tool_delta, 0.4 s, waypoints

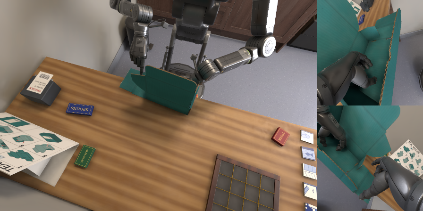R -68 658 516, -2 99 -13, -14 -13 -98, 71, tips 15 -12 123, 16 105 123, 6 43 78, -10 40 66, -21 39 60. L 110 753 396, 0 100 0, 95 0 30, 36, tips 16 -20 124, 21 -70 125, 4 -71 125, -13 -73 122, -27 -75 109. Base. Camera 1590, 1 91 41, 100 -1 0

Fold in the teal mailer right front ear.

R500500500500500500525t500500500i505501501m498557547r498561556l493560545 L501502512503500500485t499496500i500501500m500499500r500500500l500499500 B500500500
